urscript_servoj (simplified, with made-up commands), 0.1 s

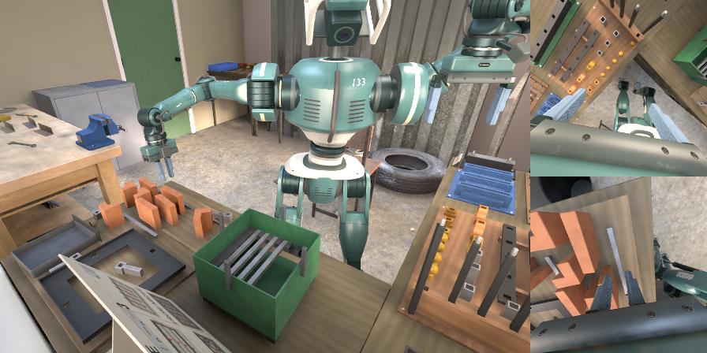R joints 96 132 -104 113 -90 82 -78, 153 -557 109, 7 11 -99, -87 50 0, 23. L joints -13 134 40 114 -43 89 -135, 339 241 395, 0 0 -100, 0 -100 0, 110. Torso joints 424. Base. Camera 972 -78 574, -87 -14 -48, -14 99 -2
right: servoj([1.6841, 2.2971, -1.8175, 1.9793, -1.5740, 1.4245, -1.3675])
right: rq_move(201)
left: servoj([-0.2281, 2.3430, 0.6992, 1.9884, -0.7470, 1.5472, -2.3646])
left: rq_move(0)
set_torso([0.424])
set_base([0.000, 0.000, 0.0000])

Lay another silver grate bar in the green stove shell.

right: servoj([1.7069, 2.2906, -1.8849, 1.9649, -1.6042, 1.3837, -1.3750])
set_base([0.000, 0.000, -0.0001])
